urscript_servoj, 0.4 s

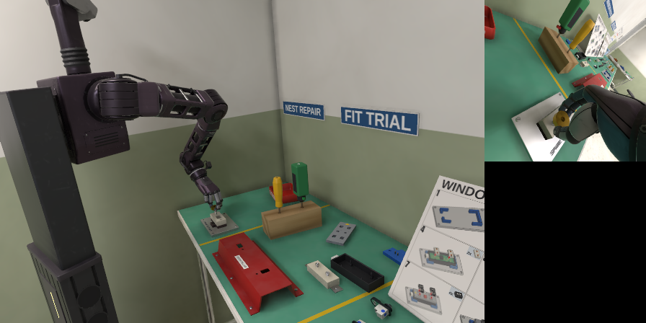R joints 82 0 -138 88 -94 79 6, 389 -69 69, -1 0 -100, -7 -100 0, 22, tips 12 22 104, 20 56 105, 5 56 105, -8 36 47, -18 35 43. Torso joints 799. Base. Camera -312 -929 549, 68 67 -28, 67 -73 -11
servoj([1.4261, 0.0043, -2.4124, 1.5319, -1.6351, 1.3713, 0.1119])
rq_move(185)
set_thumb([0.012, 0.022, 0.104])
set_index([0.020, 0.056, 0.105])
set_middle([0.005, 0.056, 0.105])
set_ring([-0.008, 0.036, 0.047])
set_little([-0.018, 0.035, 0.043])
set_torso([0.799])
set_base([0.000, 0.000, 0.0000])

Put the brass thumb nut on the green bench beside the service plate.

servoj([1.4547, -0.0070, -2.4437, 1.6109, -1.7212, 1.3563, 0.0768])
rq_move(232)
set_thumb([0.014, 0.038, 0.100])
set_index([0.019, 0.048, 0.103])
set_middle([0.005, 0.049, 0.103])
